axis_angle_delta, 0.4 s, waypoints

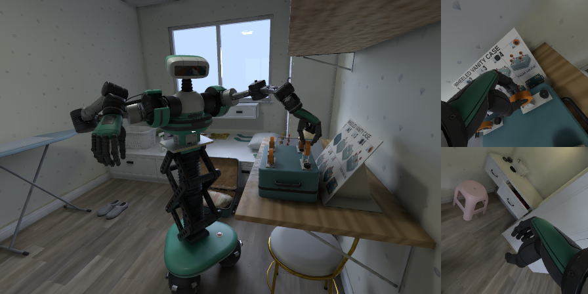R 423 -490 1116, 1 1 -100, 82 -57 0, 42, tips 15 18 125, 21 75 125, 4 76 125, -12 76 122, -28 78 109. L 687 150 1085, -1 -1 -100, -81 -59 1, 11, tips 15 -32 124, 24 -58 125, 7 -58 125, -10 -42 56, -22 -42 51. Base. Camera 1103 -626 1336, -75 59 -30, 63 78 -4

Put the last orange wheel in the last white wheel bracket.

right position: 0.0 0.0 0.0; gripper: 4.2; thumb: 0.0 0.0 -0.1; index: 0.0 0.0 0.0; middle: 0.0 0.0 0.0; ring: 0.0 0.0 0.0; little: 0.0 0.0 0.0
left position: -0.1 -0.1 -1.0; rotation: 0.10 -0.75 -0.66 0.1; gripper: 0.0; thumb: 0.1 -1.5 -0.5; index: -0.2 0.8 -0.3; middle: -0.1 0.9 -0.4; ring: 0.0 0.1 0.1; little: 0.1 0.1 0.0
